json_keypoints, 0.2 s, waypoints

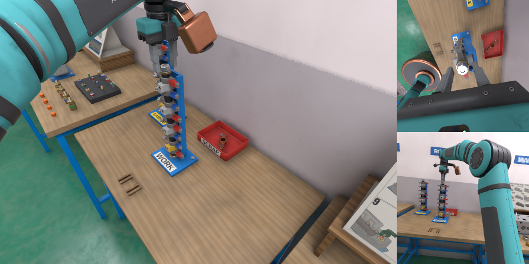R 660 449 376, 0 0 -100, 99 10 0, 44. Base. Camera 406 -83 633, 43 63 -65, 82 -57 0
{"arm": {"points": [660.5, 449.1, 496.3, 628.4, 445.7, 376.3, 692.4, 452.2, 376.2]}, "base": [0.0, 0.0, 0.000]}

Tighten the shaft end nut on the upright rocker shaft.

{"arm": {"points": [646.3, 446.1, 526.3, 609.6, 442.4, 406.2, 683.4, 450.3, 406.3]}, "base": [-0.1, 0.0, 0.000]}
